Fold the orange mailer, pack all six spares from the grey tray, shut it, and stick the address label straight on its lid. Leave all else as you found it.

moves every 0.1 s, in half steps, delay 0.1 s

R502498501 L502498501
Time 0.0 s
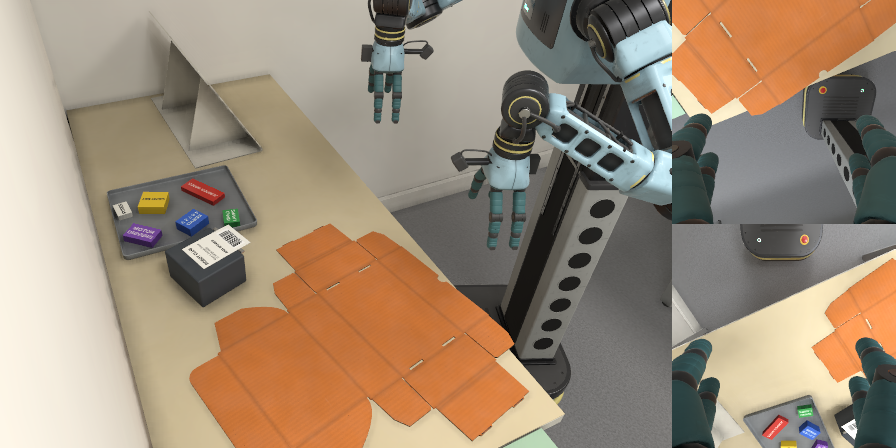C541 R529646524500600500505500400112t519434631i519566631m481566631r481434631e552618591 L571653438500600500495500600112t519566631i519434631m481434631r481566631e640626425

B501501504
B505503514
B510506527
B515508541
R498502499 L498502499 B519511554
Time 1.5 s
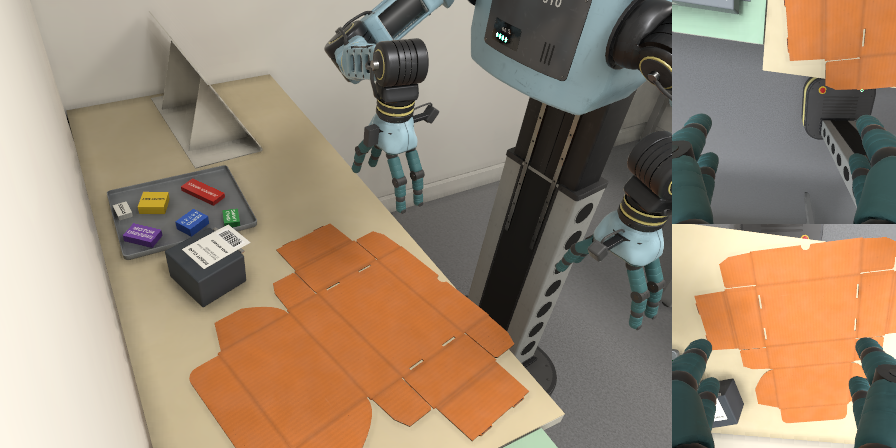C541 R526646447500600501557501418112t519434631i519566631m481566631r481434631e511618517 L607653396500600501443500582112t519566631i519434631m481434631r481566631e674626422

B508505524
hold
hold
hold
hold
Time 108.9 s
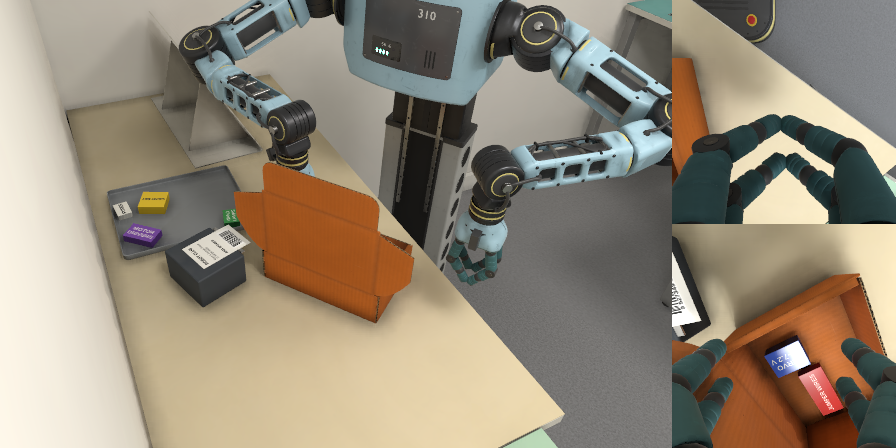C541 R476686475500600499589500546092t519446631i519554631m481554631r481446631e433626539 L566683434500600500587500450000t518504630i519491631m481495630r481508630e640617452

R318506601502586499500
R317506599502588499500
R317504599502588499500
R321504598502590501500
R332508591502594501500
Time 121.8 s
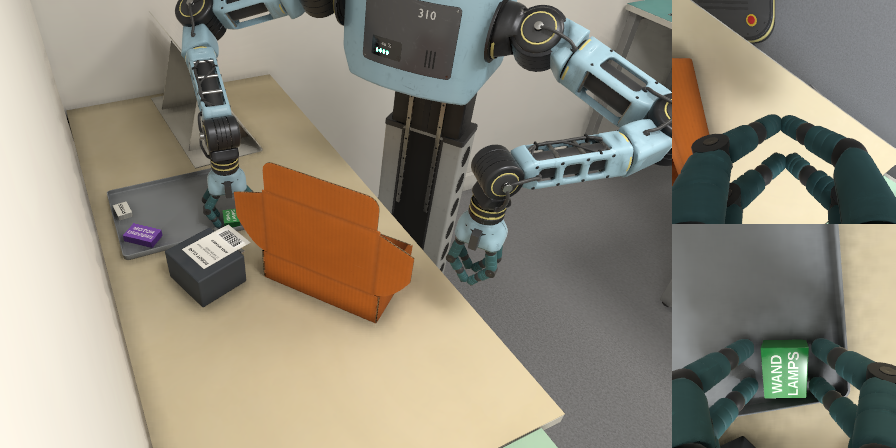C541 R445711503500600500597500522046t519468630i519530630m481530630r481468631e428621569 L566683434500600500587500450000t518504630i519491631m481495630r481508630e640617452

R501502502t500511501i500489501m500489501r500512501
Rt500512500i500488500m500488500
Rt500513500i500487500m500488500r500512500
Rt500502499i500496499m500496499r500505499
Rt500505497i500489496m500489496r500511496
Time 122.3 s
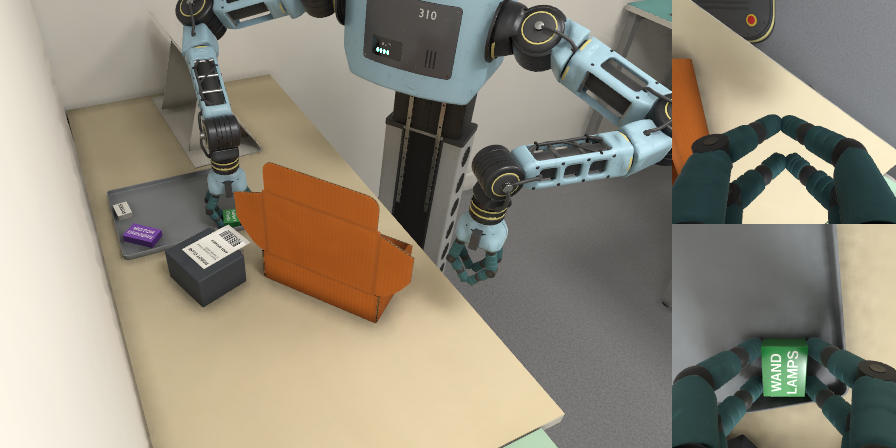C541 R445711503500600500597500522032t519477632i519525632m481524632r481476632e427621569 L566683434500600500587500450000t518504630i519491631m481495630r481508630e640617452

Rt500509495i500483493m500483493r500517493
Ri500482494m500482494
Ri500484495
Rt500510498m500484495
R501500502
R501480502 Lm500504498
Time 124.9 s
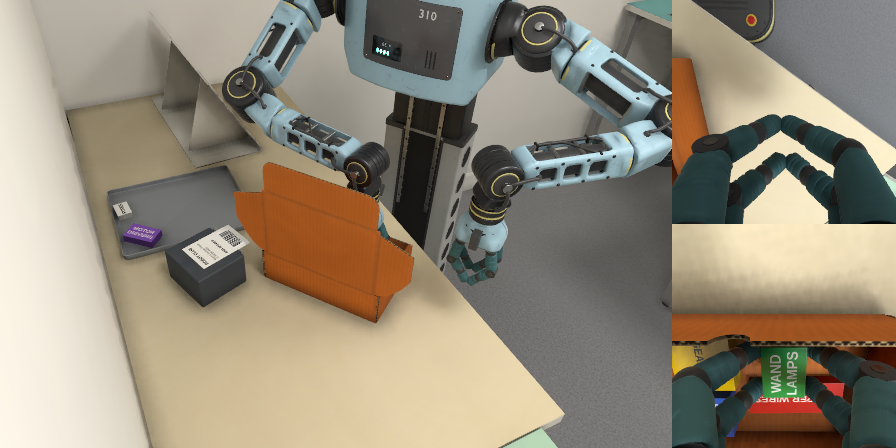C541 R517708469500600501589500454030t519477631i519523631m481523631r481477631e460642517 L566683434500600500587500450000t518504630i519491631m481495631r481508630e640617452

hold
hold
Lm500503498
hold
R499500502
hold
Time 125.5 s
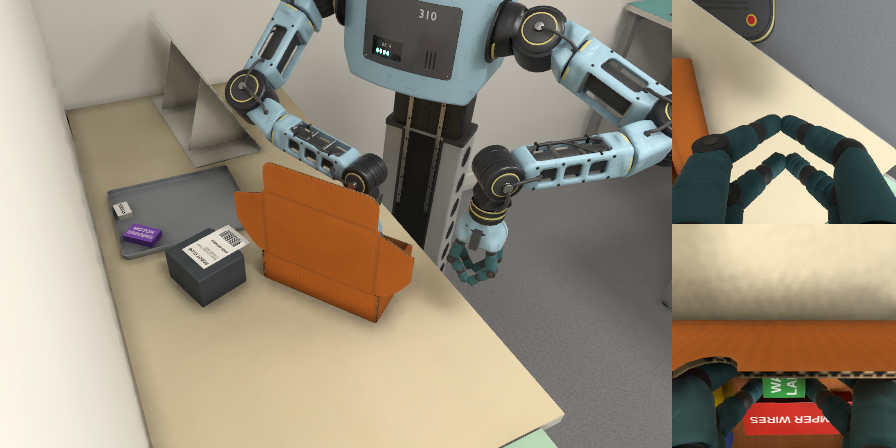C541 R517711469500600500589500454030t519477631i519523631m481523631r481477631e460643518 L566683434500600500587500450000t518504630i519491631m481495630r481508630e640617452

hold
R499500502
R497500503
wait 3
R499498502t500507498i500488496m500487496r500513496
R499492502t500502499i500496499m500496499r500504499
R499470502t500499500i500501500m500501500r500499500
R499442502t500497500i500503500m500503500r500497500
R499400504t500495500i500505500m500505500r500495500
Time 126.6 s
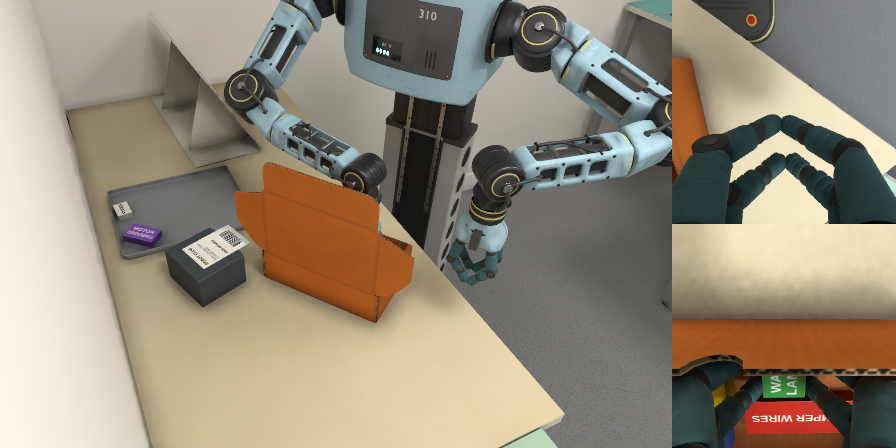C541 R517709469500600500589500454034t519475631i519525631m481525631r481475631e459642518 L566683434500600500587500450000t518504630i519491631m481495630r481508630e640617452

R491370506500502500500t500483500i500517500m500518500r500483500e471456483
R451370519500512500500t500485500i500515500m500515500r500485500e444452506
R403394533501524502500t500490500i500511500r500489500 Li500504498
R356434550501534502500
R327468559502540501500
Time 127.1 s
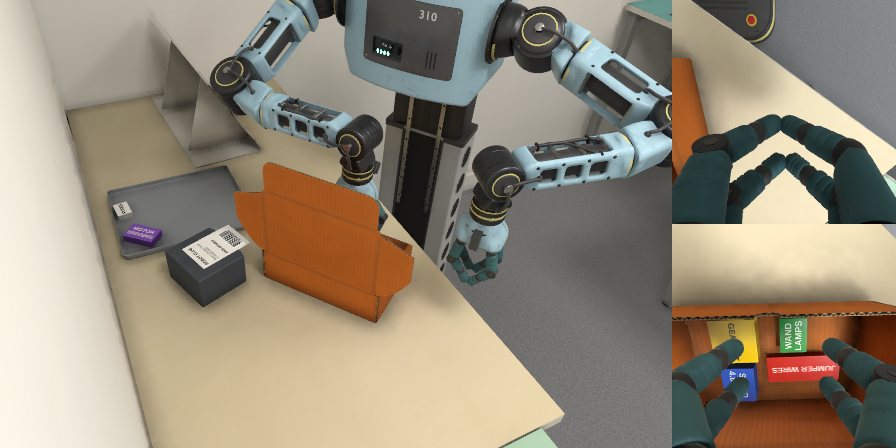C541 R509688472500600499586499448065t519459631i519540631m481540631r481460631e447634522 L566683434500600500587500450000t518504630i519491631m481495630r481508630e640617452

R314490563502544499500
R308500564502546499500
R306502565502546501500
R306504565501546502500 Lm500504499
R307504567501546502500
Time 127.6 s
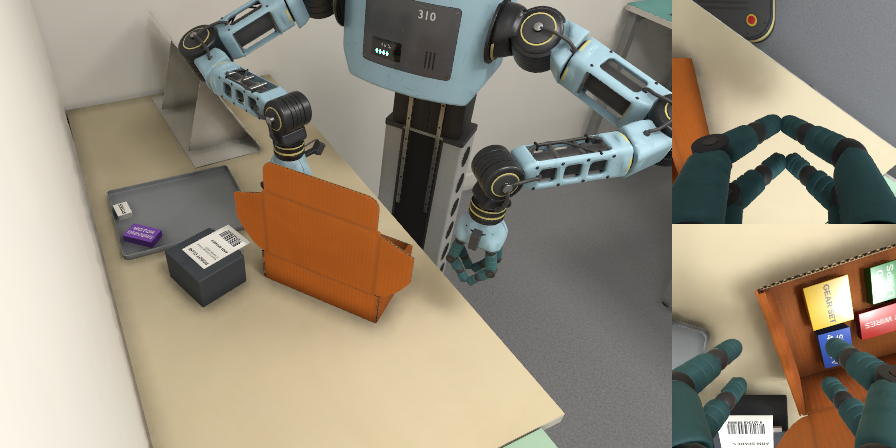C541 R477686482501600499570499428066t519459631i519541631m481541631r481459631e432629544 L566683434500600500587500450000t518504630i519491631m481495630r481508630e640617452

R307504567501546502500
R306504565501548502500e484442603
R306506557501550502500e490446581
R306514534501562502500
R309524506501574502500
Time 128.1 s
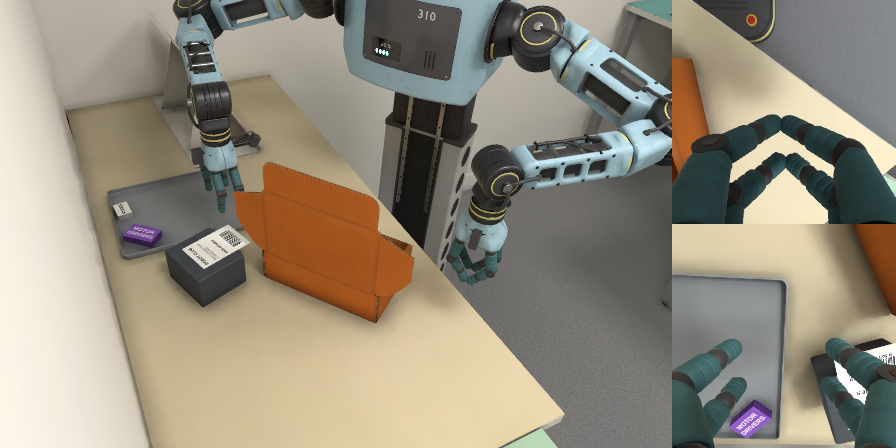C541 R437687495501600500541499409066t519459631i519541631m481541631r481459631e426617570 L566683434500600500587500450000t518504630i519491631m481495631r481508630e640617452

R322534476501586502500 Li500505498
R342540456501590502500
R369540449501584502500
R396534451501572502500
R433524466499548502500
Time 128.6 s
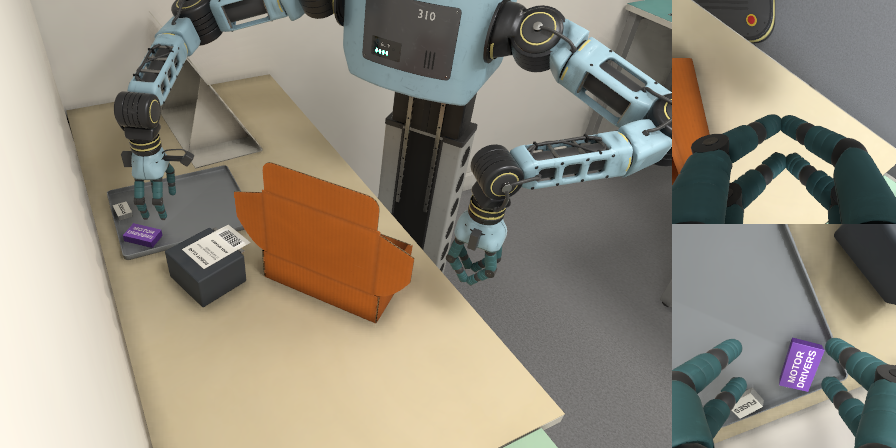C541 R407693491501600500493500400066t519459631i519541631m481541631r481459631e427620562 L566683434500600500587500450000t518504630i519491631m481495631r481508630e640617452

hold
R490506492499512504500
hold
hold
hold
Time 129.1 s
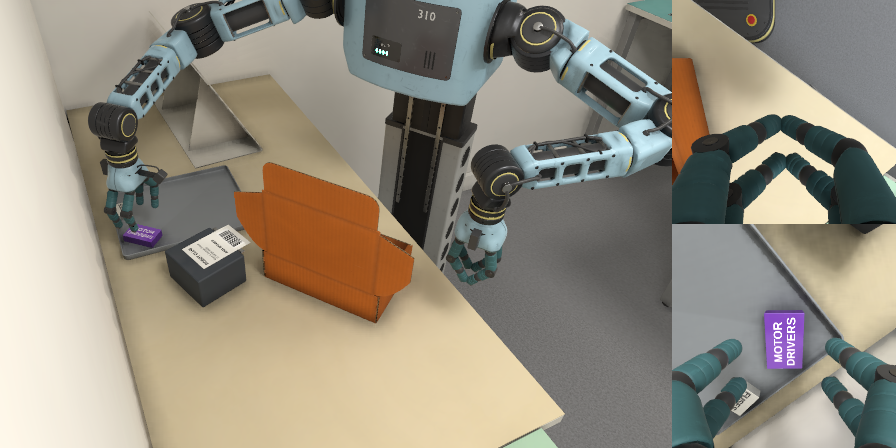C541 R398696486500600500471500404066t519459631i519541631m481541631r481459631e428623555 L566683434500600500587500450000t518504630i519491631m481495631r481508630e640617452

R501514502t500504500i500496500m500496500r500504500
R501530504i500494500m500494500r500506500
R502548506i500497500m500497500r500504500
R503558505t500504500i500494500m500494500r500506500
R503560503t500501500i500501500m500501500r500499500
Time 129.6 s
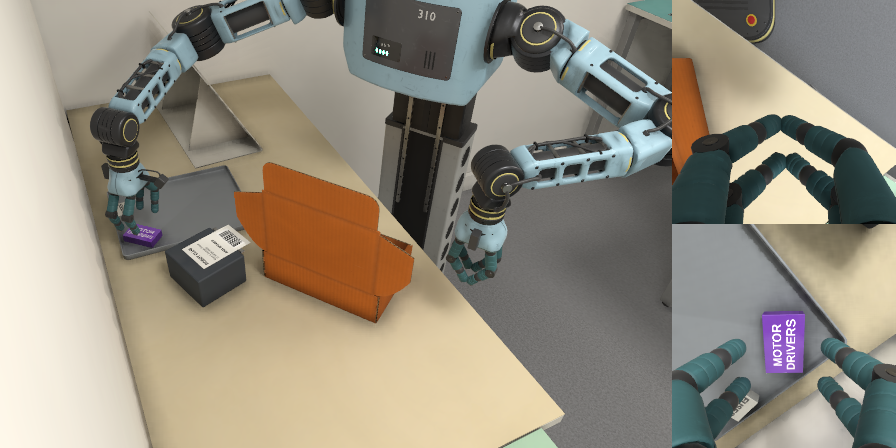C541 R398700486500600500471500404058t519462631i519537631m481537631r481463631e429624554 L566683434500600500587500450000t518504630i519491631m481495631r481508630e640617452

R502556501i500501500m500501500r500499500
R502546501t500499500
R501534502
R501520502
hold
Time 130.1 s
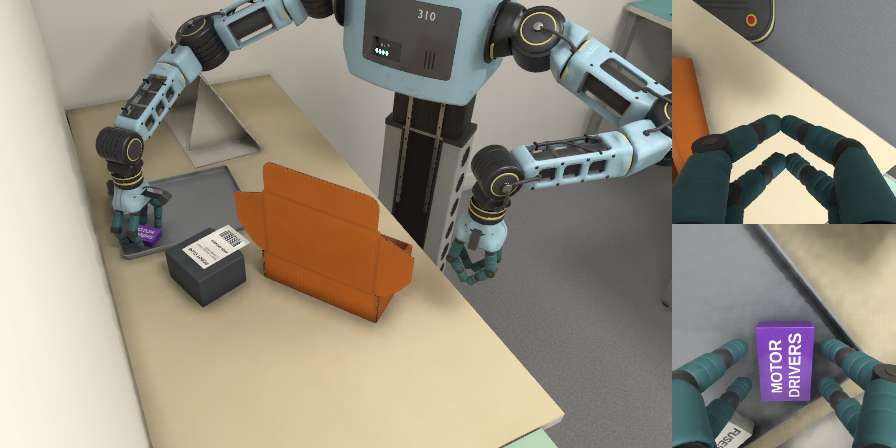C541 R398710487500600500471500404057t519464631i519537631m481537631r481463631e431629551 L566683434500600500587500450000t518504630i519491631m481495631r481508630e640617452

R501504502
hold
hold
Lm500503498
Rt500506500i500494500m500494500r500506500
R500502500t500512500i500488500m500488500r500512500
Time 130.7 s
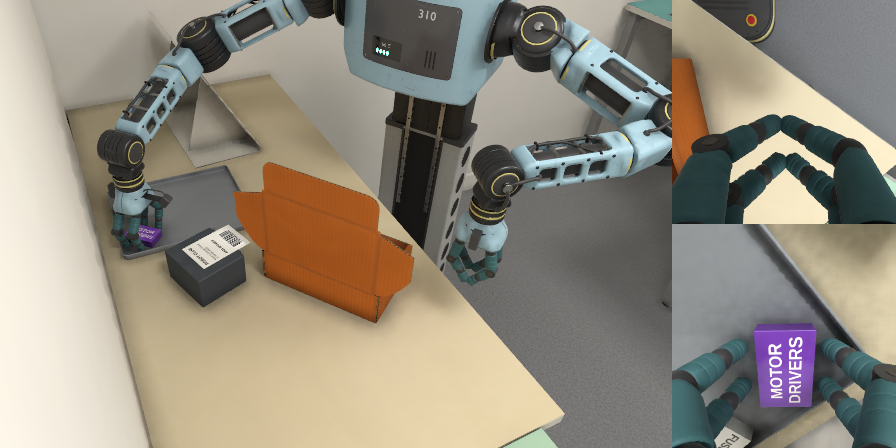C541 R398711487500600500471500404056t519464631i519537631m481537631r481463631e431629550 L566683434500600500587500450000t518504630i519491631m481495630r481508630e640617452

R499504498t500512500m500488500
Rt500512500i500488500m500488500r500512500
R500500500t500499500i500500499m500499500r500512500
R501482502t500504499i500493499m500494499r500505499
R502456501500498500500t500508498i500486497m500487497r500510497
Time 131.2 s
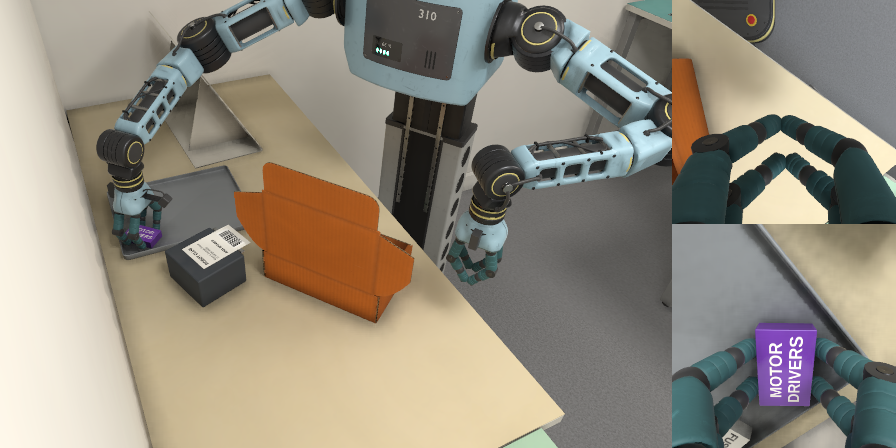C541 R398711486500600500471500404041t519473631i519530631m481529632r481473632e431629550 L566683434500600500587500450000t518504630i519491631m481495630r481508630e640617452

R514420507500488500500t500512497i500481495m500481494r500514495
R529394517500474500500r500515495e475450554
R558402530500450500500m500483495
R581422543499428498500
R600448552501412498500i500484496m500484496
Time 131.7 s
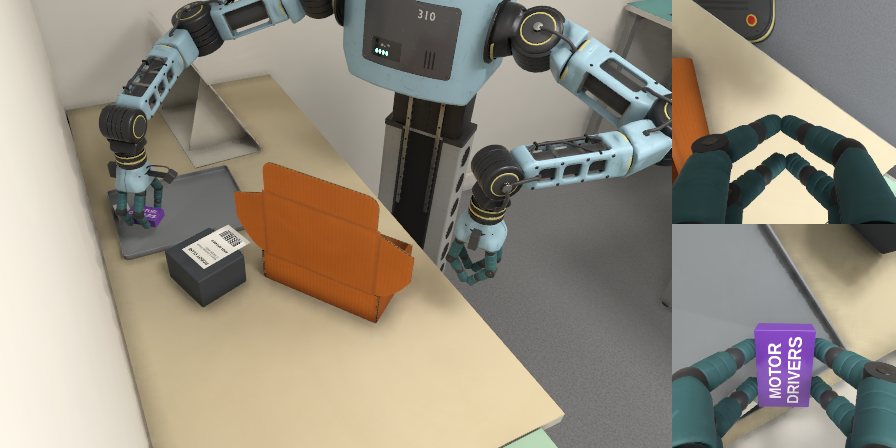C541 R404695489499600500491499400038t519474631i519528631m481527631r481473631e427621561 L566683434500600500587500450000t518504630i519491631m481495630r481508630e640617452

R611458552501404498500
R628466539501404498500
R646470520501408498500
R662476487501420498500
R671484458501434498500
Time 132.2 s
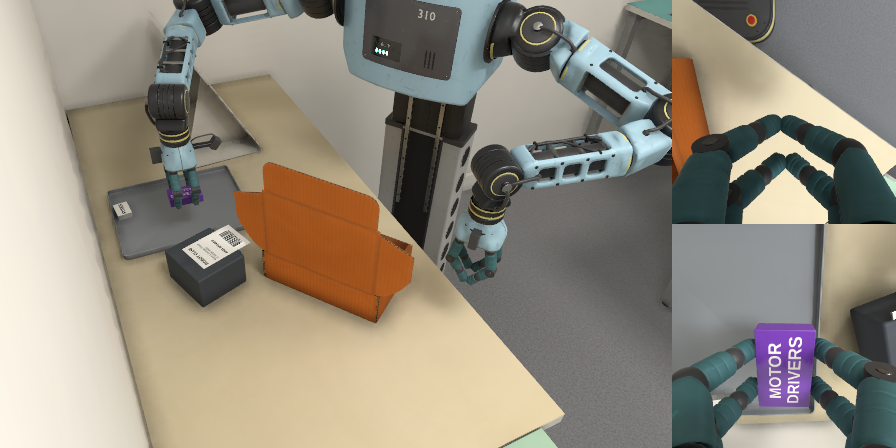C541 R429689495499600499550500413038t519474631i519528631m481527631r481473631e427617570 L566683434500600500587500450000t518504630i519491631m481495630r481508630e640617452

R674490436502446499500e508540411
R674492424500454500500e514544389
R673492420500458500500
R673492420499460498500
R673492420499460498500
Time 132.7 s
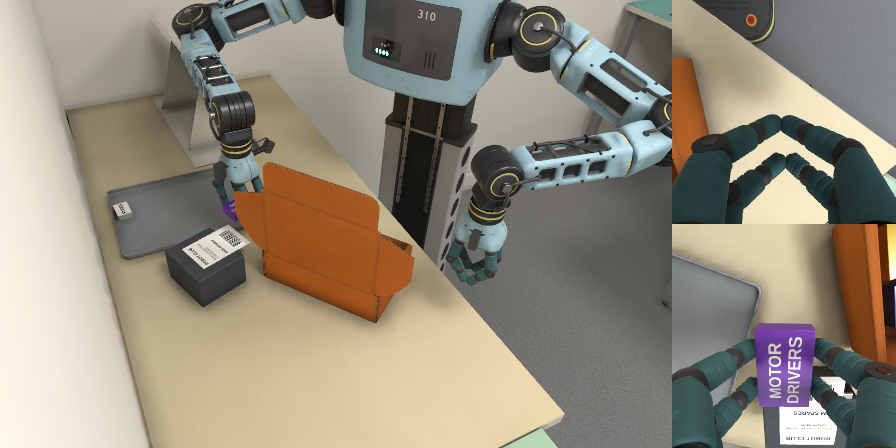C541 R461687481499600500575501433038t519474631i519528631m481527631r481473631e430626550 L566683434500600500587500450000t518504630i519491631m481495630r481508630e640617452

R670496421499460498500
R654520425499464498500
R631548431498470499500
R585578447498478501500
R544592464
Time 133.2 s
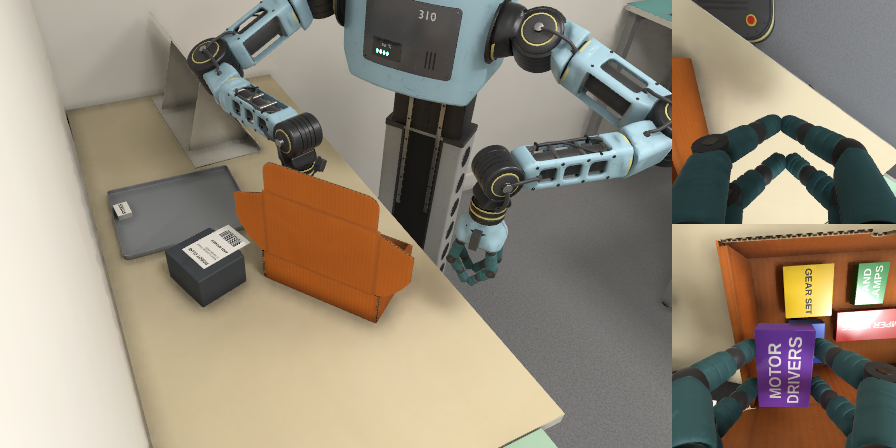C541 R489693466500600501588501452038t519474631i519528631m481527631r481473631e443634527 L566683434500600500587500450000t518504630i519491631m481495630r481508630e640617452

R513588480
R499572490
R495546497498500499500
hold
R496510501
